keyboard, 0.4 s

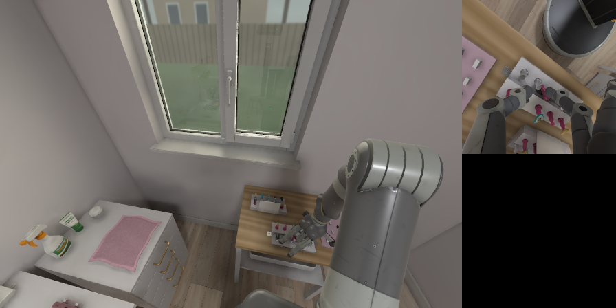R 372 816 347, -5 100 -2, -92 -6 -39, 23, tips 0 -24 175, 30 124 157, 0 22 178, -30 125 157. Base. Camera 891, 0 62 79, 100 0 0

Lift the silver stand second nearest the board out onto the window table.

> a1 f24 x12 thumb 0 4 0 middle 0 -6 0
